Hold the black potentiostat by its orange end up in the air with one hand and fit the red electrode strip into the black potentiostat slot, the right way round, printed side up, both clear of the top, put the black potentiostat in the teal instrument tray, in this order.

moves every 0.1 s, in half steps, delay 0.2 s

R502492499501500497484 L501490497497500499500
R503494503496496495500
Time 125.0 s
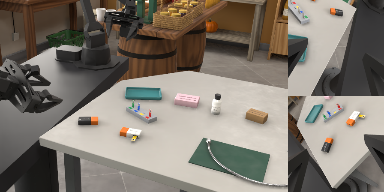C524 R449592452563546562557527422066 L478592581478550416403481515066

R505496507489486489500
R511500515478470479500
R514500522467454468500
R517504530456436458500
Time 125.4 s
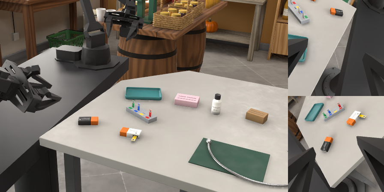C524 R449592453562547563561523424050 L478592581478550416403481515066

R522508536446422449500
R523512540443412441500
R522512543443406437500
R522512543449404435500
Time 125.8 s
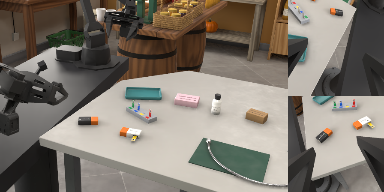C524 R452595458549551571586487451050 L478592581478550416403481515066

R522512543453400433500
R523512545457398433500
R521514545462396434500
R521516545468396433500
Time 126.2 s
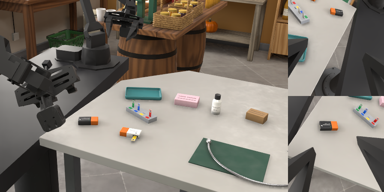C524 R454598464530558576587450503050 L478592581478550416403481515066

R522518543472394434500
R524518542479392433500
R524516542481390434500
R522514543486390436500
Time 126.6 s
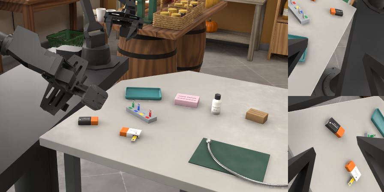C524 R457603472505567574534429562050 L478592581478550416403481515066

R521514545490388439500
R521516545495386441500
R526516546500384444500
R526516546504382446500
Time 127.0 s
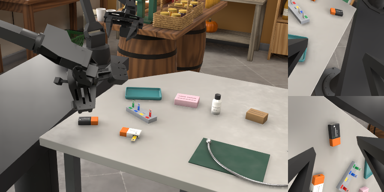C524 R460607479485574565464434567050 L478592581478550416403481515066

R527516543507382449500
R527514543509380455500
R527514543513380458500
R526514541517378463500
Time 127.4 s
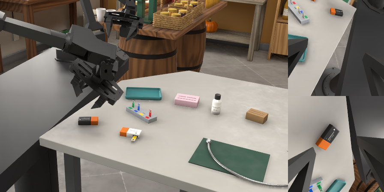C524 R464611486468580551414453521050 L478592581478550416403481515066

R528514540518378466500
R528512540521378472500
R526512541522378476500
R524512542524378479500
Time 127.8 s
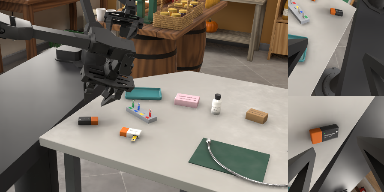C524 R467615492456584531416473453050 L478592581478550416403481515066

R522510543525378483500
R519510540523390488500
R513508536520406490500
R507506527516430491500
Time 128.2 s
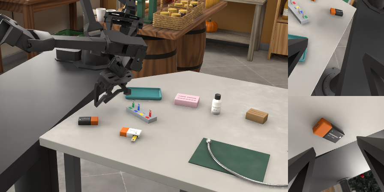C524 R471619499450586509467491406050 L478592581478550416403481515066

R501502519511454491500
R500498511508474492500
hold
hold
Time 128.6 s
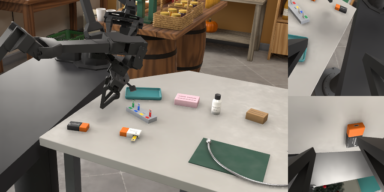C524 R471622503451587497506500400050 L478592581478550416403481515066

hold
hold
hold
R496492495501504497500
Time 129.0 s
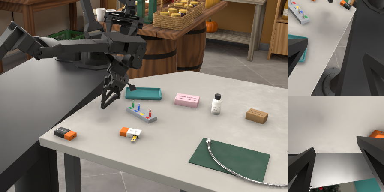C524 R471622503452588496509501400050 L478592581478550416403481515066

R492492486502510499500
R486490471503520497500
R480478458507530495500
R474474444506540493500
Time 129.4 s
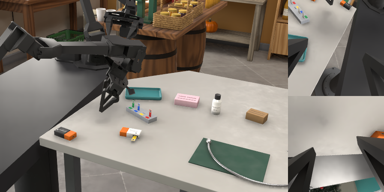C524 R470625502450587496506499400050 L478592581478550416403481515066

R467478431506546493500
R463480427504550494500
R460482426506550493500
R464482435504546494500
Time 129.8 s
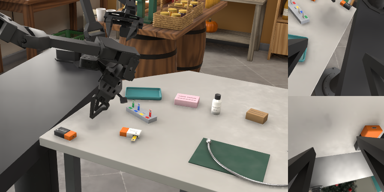C524 R465626493451587507485500401050 L478592581478550416403481515066

R469482446504540494500
R477482460505532496500
R484482472505524496500
hold
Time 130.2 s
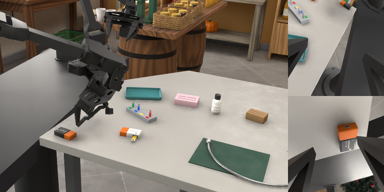C524 R459626482454587519460500408050 L478592581478550416403481515066

R498482494
hold
hold
R497486503503502492500
